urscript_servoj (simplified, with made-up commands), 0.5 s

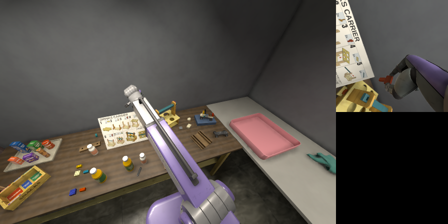R joints -16 103 138 -27 -64 -7, 761 116 365, 14 -49 -86, 96 28 0, 3, tips 15 30 121, 15 64 122, 7 32 70, -8 28 64, -17 31 56. Torso joints 691. Base. Camera 36 146 897, 70 -23 -67, -31 -95 0
servoj([-0.2838, 1.7917, 0.138, -0.4669, -1.1169, -0.1274])
rq_move(247)
set_thumb([0.015, 0.030, 0.121])
set_index([0.015, 0.064, 0.122])
set_middle([0.007, 0.032, 0.070])
set_ring([-0.008, 0.028, 0.064])
set_little([-0.017, 0.031, 0.056])
set_torso([0.691])
set_base([0.000, 0.000, 0.0000])

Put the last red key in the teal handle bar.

servoj([-0.2550, 1.7694, 0.116, -0.4651, -1.0605, -0.1583])
rq_move(255)
set_thumb([0.019, 0.062, 0.106])
set_index([0.022, 0.030, 0.108])
set_ring([-0.009, 0.029, 0.063])
set_little([-0.017, 0.031, 0.057])
